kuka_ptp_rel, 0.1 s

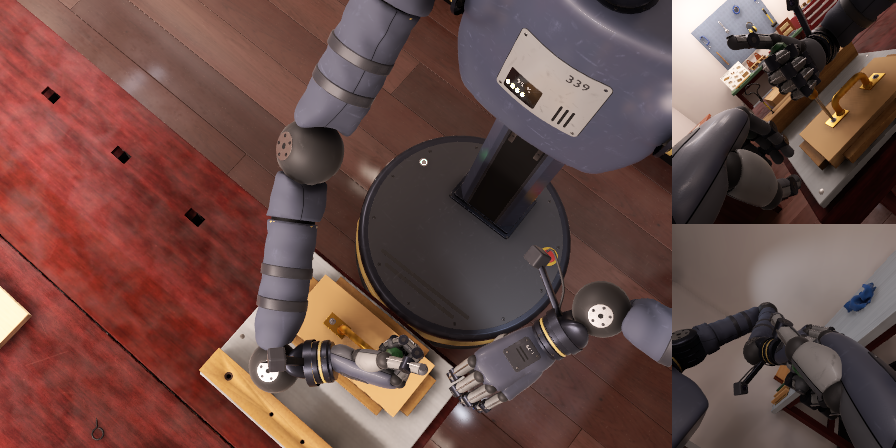R joints 46 1 -55 39 138 -105 -13, 402 58 159, -97 14 19, 16 98 11, 0, tips 67 94 79, 22 38 71, 5 33 59, -12 32 52, -27 33 50. L joints 34 64 -82 138 -17 -55 80, 402 150 75, 35 -13 -93, -87 33 -37, 20, tips 15 -29 125, 21 -64 125, 4 -64 125, -12 -65 122, -28 -67 110. Torso joints 811. Base. Camera 600 56 1197, -22 -17 -96, -64 77 1

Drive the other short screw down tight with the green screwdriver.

R: PTP_REL {A1 -1.67, A2 2.42, A3 -0.30, A4 4.42, A5 1.58, A6 5.28, A7 0.28}
R: SET_index({index_x 0.0, index_y -0.3, index_z 2.5})
R: SET_middle({middle_x 0.1, middle_y -1.4, middle_z 2.0})
R: SET_ring({ring_x -0.1, ring_y 0.0, ring_z 3.0})
R: SET_little({little_x 0.2, little_y 0.0, little_z 1.6})
L: PTP_REL {A1 0.19, A2 -0.16, A3 0.03, A4 -0.13, A5 0.35, A6 -0.02, A7 -0.18}
